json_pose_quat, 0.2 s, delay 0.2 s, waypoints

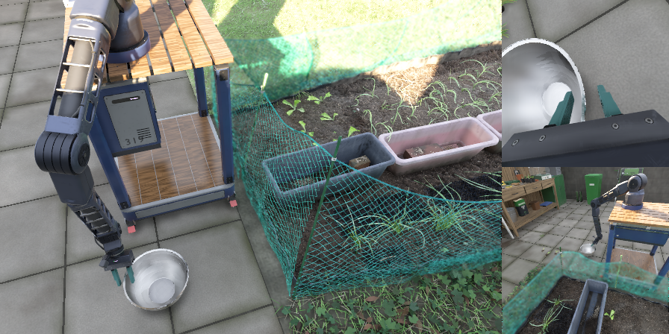R 619 -286 107, 55 5 -83, -16 -97 -16, 45. Camera 1396 -17 1478, -65 22 -73, 31 95 1
{"arm": {"position": [0.619, -0.286, 0.107], "rotation": [0.054, -0.952, 0.101, -0.283], "gripper": 0.045}}

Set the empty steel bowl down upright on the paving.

{"arm": {"position": [0.598, -0.285, 0.149], "rotation": [0.057, -0.950, 0.100, -0.289], "gripper": 0.052}}
